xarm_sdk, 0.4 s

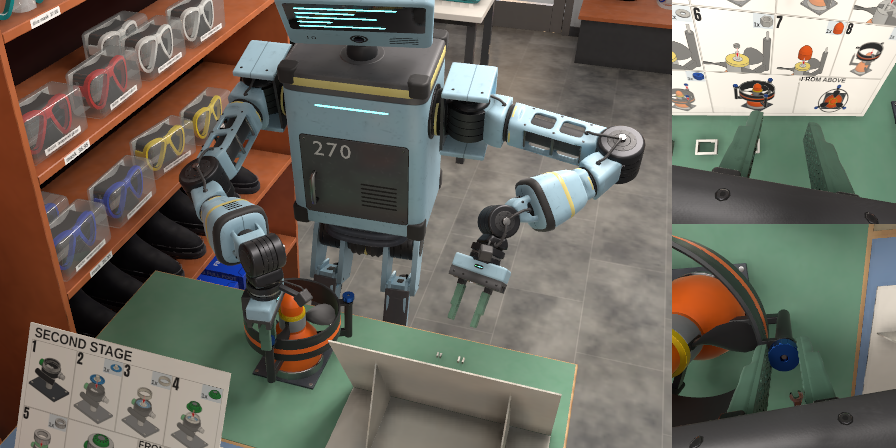R 553 -42 171, 1 0 -100, 99 11 1, 25. L 410 327 200, 65 -17 -74, -25 -97 1, 38. Base. Camera 1667 456 1259, -79 -25 -56, -30 96 -1
right.set_servo_cartesian([553.4, -42.1, 171.4, 179.7, -0.2, 96.4])
right.set_gripper_position(190)
left.set_servo_cartesian([409.7, 327.0, 200.1, 179.2, -42.0, -13.8])
left.set_gripper_position(294)
base.move(0.0, 0.0, 0.0)

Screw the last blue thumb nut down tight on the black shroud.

right.set_servo_cartesian([553.7, -42.1, 171.3, 180.1, -0.4, 43.4])
right.set_gripper_position(1)
left.set_servo_cartesian([409.3, 326.8, 200.0, 179.2, -42.0, -13.8])
base.move(0.0, 0.1, 0.0)
